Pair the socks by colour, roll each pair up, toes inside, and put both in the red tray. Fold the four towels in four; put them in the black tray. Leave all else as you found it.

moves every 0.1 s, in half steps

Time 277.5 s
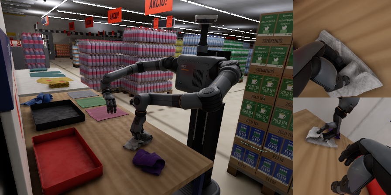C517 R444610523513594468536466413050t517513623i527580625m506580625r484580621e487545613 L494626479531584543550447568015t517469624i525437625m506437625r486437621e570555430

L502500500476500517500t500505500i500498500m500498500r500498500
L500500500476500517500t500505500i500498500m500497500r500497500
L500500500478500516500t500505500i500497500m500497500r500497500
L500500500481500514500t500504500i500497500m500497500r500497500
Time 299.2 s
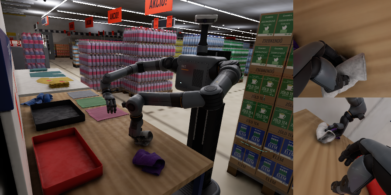C517 R444610523513594468536466413050t517513623i527580625m506580625r484580621e487545613 L492621470537564567531424556013t517466622i525437624m506436624r486440621e570552429

L490510481
L490512481500498500500
L490514481
L490512480498498502500e491496504
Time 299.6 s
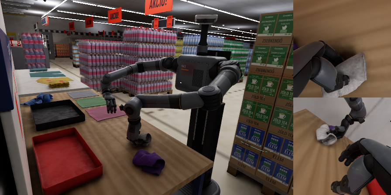C517 R444610523513594468536466413050t517513623i527580625m506580625r484580621e487545613 L490624466537564567531423557013t517466622i525437624m506436624r486440621e569553431

L493508486
hold
hold
hold
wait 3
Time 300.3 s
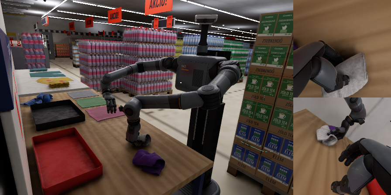C517 R444610523513594468536466413050t517513623i527580625m506580625r484580621e487545613 L489625465536565567531424557013t517466622i525437624m506436624r486440621e568553431

L500500500496500501500
L500500500491500504500
L500500500488500508500
L500502498488500508500
